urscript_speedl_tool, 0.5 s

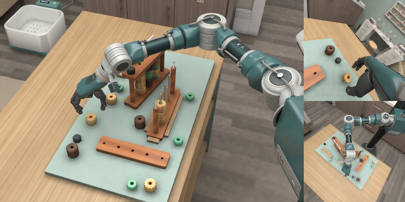R -206 971 900, 1 100 -1, -99 1 -11, 59, tips 15 10 125, 24 84 125, 6 84 125, -10 40 66, -21 39 59. Base. Camera 1064, 0 72 69, 100 0 0

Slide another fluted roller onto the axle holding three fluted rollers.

speedl(in_tool([-0.002, 0.011, 0.009, 0.00, 0.00, 0.01]), a=5)
rq_move(99)
set_thumb([0.000, 0.000, 0.000])
set_index([0.000, 0.000, 0.000])
set_middle([0.000, 0.000, 0.000])
set_ring([0.000, 0.000, 0.000])
set_little([0.000, 0.000, 0.000])
set_base([0.000, 0.000, 0.000])
